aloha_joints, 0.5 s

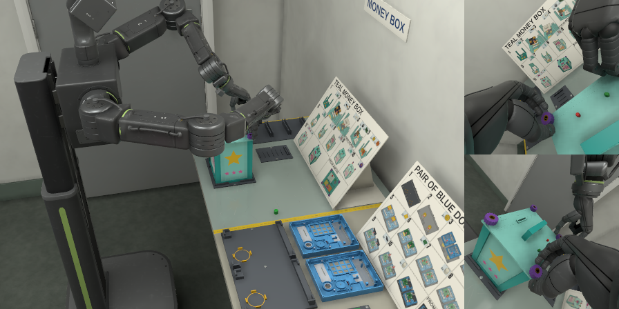R joints 91 34 -96 81 124 -65 -64, 533 -74 191, 0 0 -100, -20 98 0, 25, tips 12 20 104, 20 58 105, 5 58 105, -8 34 55, -18 33 50. L joints 111 27 -119 112 60 -65 99, 531 66 192, 0 0 -100, -100 -7 0, 24, tips 13 -21 105, 20 -58 105, 5 -57 106, -8 -33 55, -18 -33 49. Torso joints 740. Base. Camera 198 -1426 1092, 16 80 -58, 98 -21 -2
[1.933, 0.476, -2.082, 1.948, 1.048, -1.142, 1.721, 0.30, 0.013, -0.021, 0.105, 0.020, -0.058, 0.105, 0.005, -0.057, 0.106, -0.008, -0.033, 0.055, -0.018, -0.033, 0.049, 1.586, 0.591, -1.681, 1.410, 2.173, -1.131, -1.117, 0.31, 0.012, 0.020, 0.104, 0.020, 0.058, 0.105, 0.005, 0.058, 0.105, -0.008, 0.034, 0.055, -0.018, 0.033, 0.050, 0.740, 0.000, 0.000, 0.000]

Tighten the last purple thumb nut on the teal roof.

[1.931, 0.530, -2.093, 1.961, 1.026, -1.007, 1.529, 0.01, 0.012, -0.024, 0.105, 0.020, -0.049, 0.106, 0.005, -0.053, 0.105, -0.008, -0.033, 0.055, -0.018, -0.033, 0.049, 1.641, 0.643, -1.768, 1.523, 2.124, -0.951, -0.888, 0.15, 0.012, 0.028, 0.104, 0.020, 0.052, 0.105, 0.005, 0.051, 0.105, -0.008, 0.034, 0.055, -0.018, 0.033, 0.050, 0.738, 0.000, 0.000, 0.000]
